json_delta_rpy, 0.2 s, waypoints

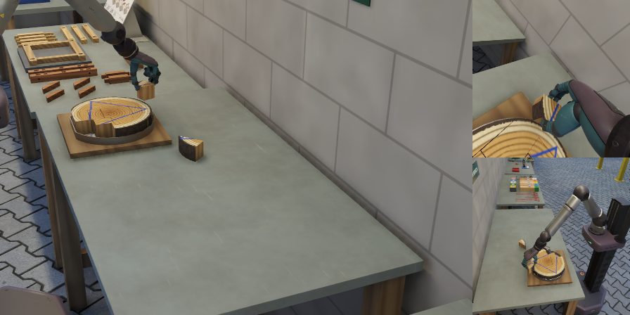R 640 151 124, 1 0 -100, 98 21 1, 41, tips 15 18 124, 24 74 125, 7 74 125, -10 43 56, -22 41 51. Base. Camera -149 -1881 892, 44 78 -44, 87 -49 1

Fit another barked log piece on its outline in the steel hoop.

{"arm": {"position": {"x": -59.5, "y": -26.2, "z": 3.2}, "rotation": {"roll": 0.4, "pitch": -0.2, "yaw": 16.5}, "grip": 0.28, "thumb": {"thumb_x": 2.1, "thumb_y": 26.1, "thumb_z": -6.3}, "index": {"index_x": -1.5, "index_y": -13.3, "index_z": -2.9}, "middle": {"middle_x": -0.6, "middle_y": -12.4, "middle_z": -3.9}, "ring": {"ring_x": -0.3, "ring_y": -0.5, "ring_z": 0.1}, "little": {"little_x": 0.6, "little_y": -0.5, "little_z": 0.5}}, "base": {"forward": 0.1, "left": 0.0, "turn_left": 0.0}}
